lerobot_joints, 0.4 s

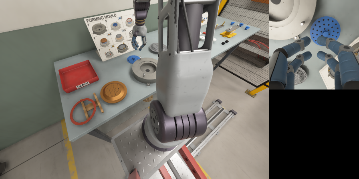R joints 24 28 98 0 53 -62, 810 -230 122, 1 0 -100, 78 62 1, 12, tips 18 -14 146, 18 14 146, -18 14 146, -18 -14 146. Torso joints 380. Base. Camera 283 151 491, 48 -31 -82, -54 -84 0
{"j1.pos": 24.0, "j2.pos": 28.5, "j3.pos": 97.9, "j4.pos": 0.1, "j5.pos": 53.1, "j6.pos": -62.4, "grip.pos": 9, "thumb_x.pos": 18.4, "thumb_y.pos": -14.2, "thumb_z.pos": 146.2, "index_x.pos": 18.4, "index_y.pos": 13.7, "index_z.pos": 146.3, "middle_x.pos": -18.4, "middle_y.pos": 13.7, "middle_z.pos": 146.2, "ring_x.pos": -18.4, "ring_y.pos": -13.7, "ring_z.pos": 146.2, "t1.pos": 380.1, "forward.pos": 0.0, "left.pos": 0.0, "turn_left.pos": 0.0}

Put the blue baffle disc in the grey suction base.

{"j1.pos": 21.6, "j2.pos": 35.5, "j3.pos": 93.7, "j4.pos": 0.0, "j5.pos": 50.3, "j6.pos": -60.1, "grip.pos": 25, "thumb_x.pos": 18.4, "thumb_y.pos": -24.2, "thumb_z.pos": 146.2, "index_x.pos": 18.4, "index_y.pos": 23.7, "index_z.pos": 146.3, "middle_x.pos": -18.4, "middle_y.pos": 23.7, "middle_z.pos": 146.2, "ring_x.pos": -18.4, "ring_y.pos": -23.7, "ring_z.pos": 146.2, "t1.pos": 380.0, "forward.pos": 0.0, "left.pos": 0.0, "turn_left.pos": 0.0}
